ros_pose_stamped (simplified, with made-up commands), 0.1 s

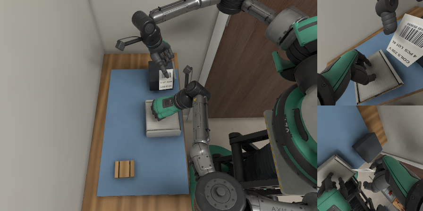R 431 -264 183, -48 49 -73, 4 -82 -58, 25, tips 15 19 124, 15 76 125, 6 43 74, -10 40 66, -21 39 59. L 439 -152 74, 3 -13 -99, -99 -12 -1, 15, tips 15 -27 125, 14 -71 126, 6 -43 75, -10 -40 66, -21 -39 59. Base. Camera 437 240 799, 2 -50 -87, -100 -6 1
right_pose: {position: {x: 0.4314, y: -0.2635, z: 0.1834}, orientation: {x: -0.924, y: -0.096, z: 0.231, w: 0.289}}
right_gripper: {position: 0.0254}
right_thumb: {thumb_x: 0.0152, thumb_y: 0.0192, thumb_z: 0.1244}
right_index: {index_x: 0.0155, index_y: 0.0760, index_z: 0.1252}
right_middle: {middle_x: 0.0061, middle_y: 0.0433, middle_z: 0.0739}
right_ring: {ring_x: -0.0099, ring_y: 0.0403, ring_z: 0.0657}
right_little: {little_x: -0.0214, little_y: 0.0389, little_z: 0.0592}
left_pose: {position: {x: 0.4390, y: -0.1522, z: 0.0742}, orientation: {x: 0.745, y: -0.664, z: 0.054, w: 0.040}}
left_gripper: {position: 0.0154}
left_thumb: {thumb_x: 0.0148, thumb_y: -0.0269, thumb_z: 0.1247}
left_index: {index_x: 0.0140, index_y: -0.0713, index_z: 0.1260}
left_middle: {middle_x: 0.0065, middle_y: -0.0434, middle_z: 0.0746}
left_ring: {ring_x: -0.0095, ring_y: -0.0400, ring_z: 0.0656}
left_little: {little_x: -0.0211, little_y: -0.0389, little_z: 0.0594}
base: {forward: 0.0000, left: 0.0000, turn_left: 0.000}

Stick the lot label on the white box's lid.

right_pose: {position: {x: 0.4323, y: -0.2641, z: 0.1827}, orientation: {x: -0.924, y: -0.096, z: 0.232, w: 0.289}}
right_gripper: {position: 0.0249}
right_thumb: {thumb_x: 0.0152, thumb_y: 0.0191, thumb_z: 0.1243}
right_index: {index_x: 0.0155, index_y: 0.0746, index_z: 0.1254}
right_middle: {middle_x: 0.0063, middle_y: 0.0434, middle_z: 0.0739}
right_ring: {ring_x: -0.0099, ring_y: 0.0403, ring_z: 0.0658}
right_little: {little_x: -0.0209, little_y: 0.0391, little_z: 0.0589}
left_pose: {position: {x: 0.4401, y: -0.1697, z: 0.0708}, orientation: {x: 0.744, y: -0.665, z: 0.051, w: 0.044}}
left_gripper: {position: 0.0158}
left_thumb: {thumb_x: 0.0147, thumb_y: -0.0271, thumb_z: 0.1247}
left_index: {index_x: 0.0145, index_y: -0.0708, index_z: 0.1260}
left_middle: {middle_x: 0.0064, middle_y: -0.0434, middle_z: 0.0738}
left_ring: {ring_x: -0.0096, ring_y: -0.0401, ring_z: 0.0654}
left_little: {little_x: -0.0208, little_y: -0.0390, little_z: 0.0592}
base: {forward: 0.0000, left: -0.0002, turn_left: 0.000}
